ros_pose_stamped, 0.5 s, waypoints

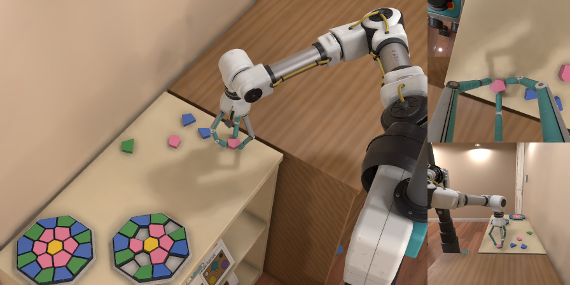R 478 -364 20, 0 0 -100, 95 -30 -1, 39, tips 0 -26 199, 23 13 199, -22 13 199. Base. Camera 54 676 1418, 26 -57 -78, -90 -43 1
pose: {position: {x: 0.4784, y: -0.3640, z: 0.0201}, orientation: {x: -0.806, y: -0.591, z: 0.001, w: 0.002}}
gripper: {position: 0.0385}
thumb: {thumb_x: 0.0000, thumb_y: -0.0255, thumb_z: 0.1990}
index: {index_x: 0.0227, index_y: 0.0127, index_z: 0.1991}
middle: {middle_x: -0.0220, middle_y: 0.0127, middle_z: 0.1992}
base: {forward: 0.0000, left: 0.0000, turn_left: 0.000}

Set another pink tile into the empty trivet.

pose: {position: {x: 0.4787, y: -0.3644, z: 0.0141}, orientation: {x: -0.808, y: -0.589, z: -0.002, w: -0.001}}
gripper: {position: 0.0129}
thumb: {thumb_x: 0.0000, thumb_y: -0.0188, thumb_z: 0.1990}
index: {index_x: 0.0157, index_y: 0.0086, index_z: 0.1990}
middle: {middle_x: -0.0156, middle_y: 0.0094, middle_z: 0.1991}
base: {forward: 0.0001, left: -0.0001, turn_left: 0.000}
